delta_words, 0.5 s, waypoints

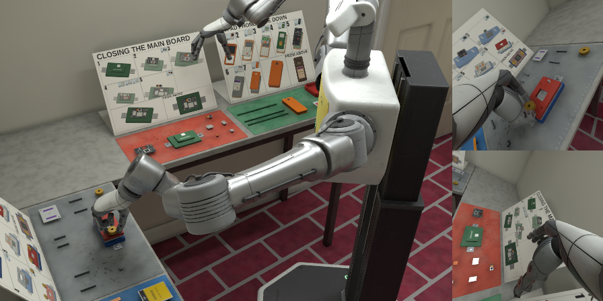R -40 855 1781, 0 100 0, -100 0 9, 104, tips 9 -10 133, 25 112 135, 7 113 135, -11 113 131. L -303 1048 1094, 1 100 -1, 100 -1 5, 9, tips 16 -33 134, 17 -68 135, 7 -47 71, -11 -45 63. Base. Camera 1096, 1 58 81, 100 -1 0

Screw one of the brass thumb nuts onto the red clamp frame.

R right 0 tipaway 0t500500500 L left 1 up 1 tipaway 1 cw 8 open 1t500501500i500499500m500500500r500500500 B500500500
